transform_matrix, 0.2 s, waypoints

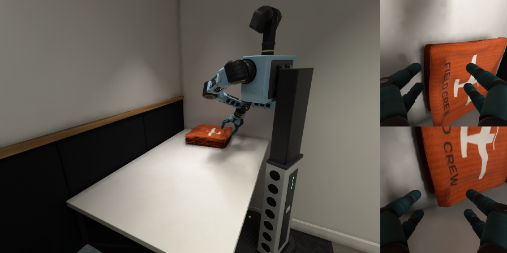R 428 -247 133, 45 17 -87, 82 31 48, 69, tips 19 -42 131, 19 43 131, -19 43 131, -19 -42 131. L 348 -66 141, 42 23 -88, 78 41 48, 69, tips 19 42 131, 19 -42 131, -19 -42 131, -19 42 131. Base. Camera -487 991 606, 73 -61 -31, -65 -76 -3
right matrix: -0.356 0.817 0.454 0.428 0.935 0.312 0.170 -0.247 -0.003 0.485 -0.875 0.133; gripper: 0.069; thumb: 0.019 -0.042 0.131; index: 0.019 0.043 0.131; middle: -0.019 0.043 0.131; ring: -0.019 -0.042 0.131
left matrix: -0.467 0.776 0.423 0.348 0.884 0.409 0.226 -0.066 0.003 0.480 -0.877 0.141; gripper: 0.069; thumb: 0.019 0.042 0.131; index: 0.019 -0.042 0.131; middle: -0.019 -0.042 0.131; ring: -0.019 0.042 0.131
base: 0.000 0.000 0.000

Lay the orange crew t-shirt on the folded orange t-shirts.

right matrix: -0.356 0.817 0.454 0.427 0.934 0.312 0.171 -0.246 -0.002 0.485 -0.875 0.138; gripper: 0.068; thumb: 0.019 -0.043 0.131
left matrix: -0.468 0.776 0.423 0.348 0.884 0.409 0.229 -0.066 0.005 0.481 -0.877 0.145; thumb: 0.019 0.043 0.131; index: 0.019 -0.043 0.131; ring: -0.019 0.043 0.131
